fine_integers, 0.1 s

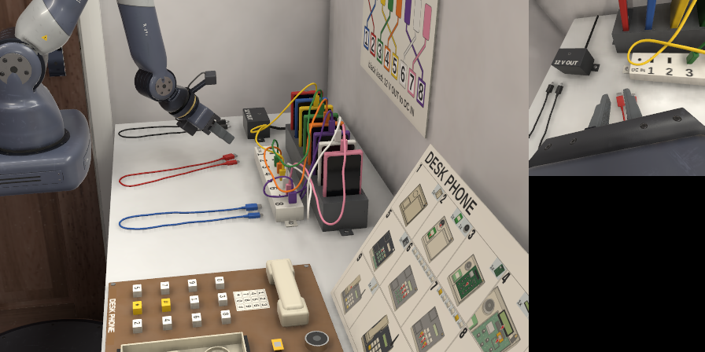R 474 70 863, 65 28 -70, 39 -92 0, 26. Base. Camera 312 -1496 1535, 14 88 -44, 99 -17 -1
47450,7000,86272,-27100,-5437,-11291,2641,0,0,0

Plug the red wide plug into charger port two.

47508,7035,84136,-27153,-5322,-11319,2641,1,7,3
